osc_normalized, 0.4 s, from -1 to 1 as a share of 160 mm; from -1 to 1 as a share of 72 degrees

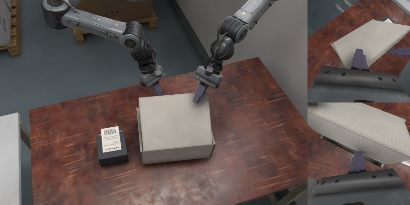R 550 -43 192, 42 27 -87, 55 -84 0, 0. L 629 91 248, 44 -46 -77, -72 -69 0, 0. Base. Camera 1238 -158 1102, -58 8 -81, 14 99 0

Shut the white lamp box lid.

[-0.020, 0.002, -0.145, 0.000, 0.000, 0.000, 1.00, -0.072, 0.005, -0.117, -0.009, -0.007, -0.006, 1.00, 0.000, 0.000, 0.000]
